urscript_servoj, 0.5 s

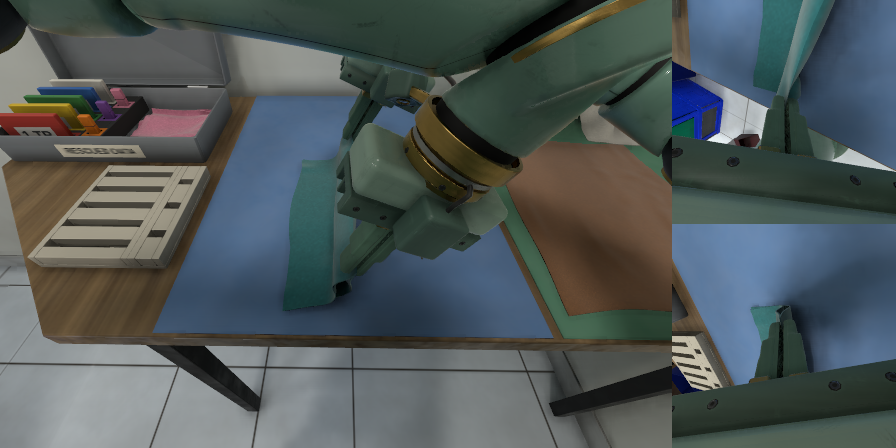R joints 122 19 -75 73 -113 101 25, 695 -25 66, 9 41 -91, -1 -91 -41, 2. L joints 146 -6 -96 93 -109 134 47, 459 -19 69, 0 43 -90, 2 -90 -43, 2. Torso joints 37. Base. Head 0 49. Camera 307 0 295, 66 0 -75, 0 -100 0
servoj([2.1208, 0.3362, -1.3056, 1.2795, -1.9730, 1.7552, 0.4447]) # right
rq_move(250) # right
servoj([2.5545, -0.1067, -1.6721, 1.6236, -1.9051, 2.3372, 0.8185]) # left
rq_move(250) # left
set_torso([0.037])
set_base([0.000, 0.000, 0.0000])
set_head([-0.0002, 0.8517])

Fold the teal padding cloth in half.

servoj([2.0103, 0.4501, -1.2671, 1.3528, -1.9332, 1.6834, 0.4013]) # right
rq_move(255) # right
servoj([2.5092, -0.2634, -1.7523, 1.4807, -1.9218, 2.3296, 0.8074]) # left
rq_move(255) # left
set_head([-0.0001, 0.8500])
